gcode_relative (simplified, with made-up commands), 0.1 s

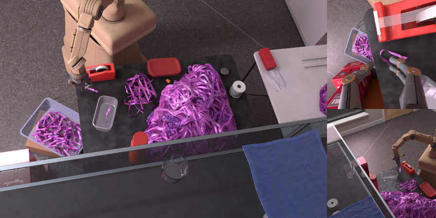R 224 -308 53, -8 6 -100, 60 80 0, 31, tips 0 -23 122, 10 23 123, -10 23 123. Camera 914 -679 1445, -24 38 -89, 66 74 14

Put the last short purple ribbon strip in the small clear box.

G91 G1 X1.4 Y-0.1 Z-5.6 A-0.5 B-0.6 C3.5 S21.7
M100 (thumb) 0.0 2.5 0.0
M100 (index) 0.0 -1.9 0.0
M100 (middle) 0.0 -1.9 0.0
